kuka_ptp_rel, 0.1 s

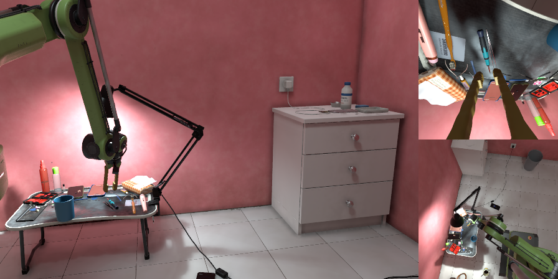R joints -64 72 163 19 75 -54, 305 735 323, -18 37 -91, -90 -43 1, 23. Torso joints 18. Camera 491 -724 859, 18 96 -23, 98 -18 -2

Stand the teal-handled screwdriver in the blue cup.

PTP_REL {A1 0.57, A2 0.44, A3 0.78, A4 0.57, A5 0.19, A6 -1.69}
